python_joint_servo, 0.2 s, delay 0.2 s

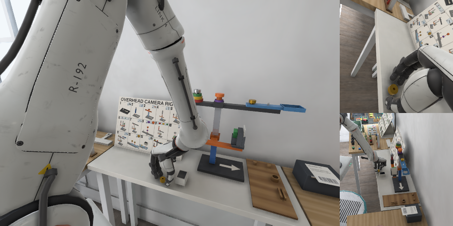R joints -2 20 131 52 48 -146, 454 148 23, 1 1 -100, 17 99 1, 38, tips 21 36 176, 34 96 178, 8 96 178, -14 57 93, -30 55 85. Torso joints 472. Camera 74 -211 481, 72 62 -31, 65 -76 1
arm.servo_j([-0.030, 0.343, 2.289, 0.914, 0.834, -2.554])
arm.gripper.move(0.038)
arm.move_thumb(0.021, 0.036, 0.176)
arm.move_index(0.034, 0.096, 0.178)
arm.move_middle(0.008, 0.096, 0.178)
arm.move_ring(-0.014, 0.057, 0.093)
arm.move_little(-0.030, 0.055, 0.085)
torso.move(0.472)

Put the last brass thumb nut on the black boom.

arm.gripper.move(0.027)
arm.move_thumb(0.021, 0.042, 0.176)
arm.move_index(0.034, 0.089, 0.178)
arm.move_middle(0.009, 0.088, 0.178)
arm.move_little(-0.030, 0.055, 0.084)
